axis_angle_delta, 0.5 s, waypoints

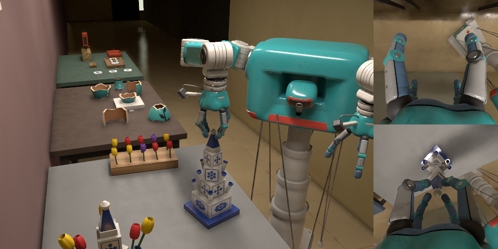R 580 -157 273, 0 -2 -100, -87 48 -1, 34, tips 0 -21 123, 24 0 123, 0 26 123, -22 0 123. L 521 218 248, 0 0 -100, 0 -100 0, 126, tips 0 73 123, 73 0 123, 0 -73 123, -73 0 123. Base. Camera 1396 175 679, -82 -41 -40, -45 89 0

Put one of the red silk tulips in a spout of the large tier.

right position: -2.1 -8.0 3.1; rotation: 0.91 0.40 0.03 0.8; gripper: 3.9; thumb: 0.0 -0.4 0.0; index: 0.3 0.0 0.0; middle: 0.0 0.0 0.0; ring: -0.4 0.0 0.0
left position: -0.1 0.0 0.0
base: 0.0 0.0 0.0
